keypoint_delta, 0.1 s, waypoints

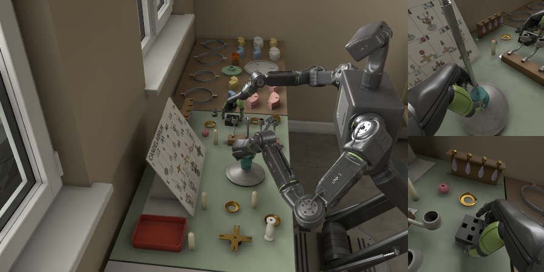R 120 1078 1709, -11 90 -42, -97 0 26, 49, tips 15 3 125, 15 90 125, 6 43 74, -10 40 66, -21 39 59. L 153 1002 1310, 21 90 39, 88 0 -48, 18, tips 15 -24 124, 15 -69 125, 6 -45 63, -10 -43 56, -22 -41 51. Base. Camera 1106, -1 57 82, 100 2 0

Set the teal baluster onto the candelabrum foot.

R500500499495500502504500500t500500500i500500500m500500500r500500500l500500500 L500507499486500509513500494t502479494i504522493m500500500r500501500l501500500 B499500500
